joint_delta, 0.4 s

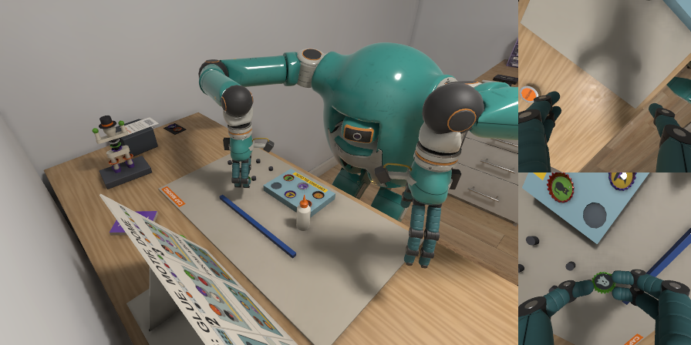R joints 109 55 -67 104 95 -95 32, 492 -101 46, 0 0 -100, 76 65 0, 22, tips 0 -22 129, 12 17 130, -12 17 130. L joints 125 98 -81 117 -69 94 -97, 427 318 132, 0 0 -100, -82 -57 0, 126, tips 0 73 146, 12 -71 147, -12 -71 147. Torso joints 381. Base. Camera 880 442 557, -51 -63 -59, -75 66 -5

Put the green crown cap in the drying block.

R517435501576506499650485t500502500i500498499m500498499 L500499500500500500501500t500500500i500500500m500500500
